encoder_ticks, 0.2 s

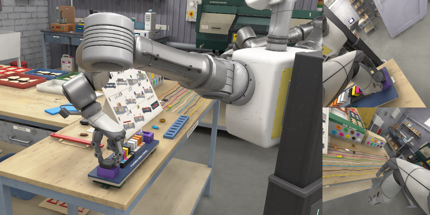R joints 95 99 -100 139 58 -62 83, 543 -372 197, 0 0 -100, 98 -21 0, 43, tips 12 10 134, 17 92 135, 7 47 80, -11 44 71. L joints 74 116 -94 133 126 -83 -125, 254 484 80, 0 0 -100, 83 56 0, 21, tips 14 -23 134, 16 -74 135, 7 -49 68, -11 -47 60. Torso joints 688. Base. Camera -518 950 551, 72 -62 -31, -64 -77 5
3132,3173,912,3629,2703,1342,2995,43,12,10,134,17,92,135,7,47,80,-11,44,71,2887,3367,975,3560,3484,1099,625,21,14,-23,134,16,-74,135,7,-49,68,-11,-47,60,688,0,0,2048

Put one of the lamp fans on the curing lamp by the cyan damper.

3133,3173,912,3629,2704,1341,2995,44,12,10,134,17,93,136,7,47,79,-11,44,71,2886,3366,975,3562,3482,1102,626,7,15,-29,133,17,-68,134,7,-48,68,-11,-47,60,687,0,0,2048
